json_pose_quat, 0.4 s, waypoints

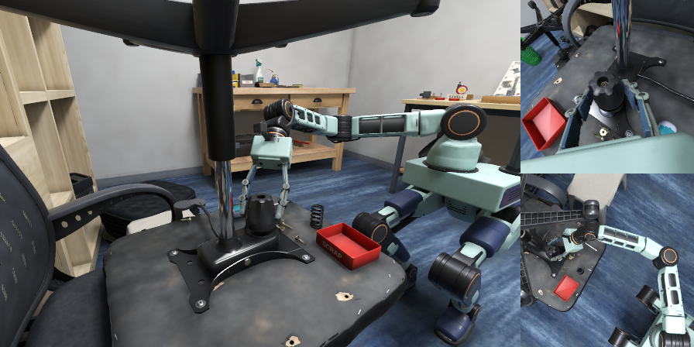R 706 -44 628, 49 55 -68, 75 -66 1, 66. Base. Camera 942 390 886, -45 -83 -33, -88 47 0
{"arm": {"position": [0.706, -0.044, 0.628], "rotation": [0.161, -0.835, -0.379, -0.366], "gripper": 0.066}, "base": [0.000, 0.000, 0.000]}

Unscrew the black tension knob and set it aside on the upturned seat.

{"arm": {"position": [0.707, -0.042, 0.626], "rotation": [0.181, -0.807, -0.436, -0.354], "gripper": 0.077}}
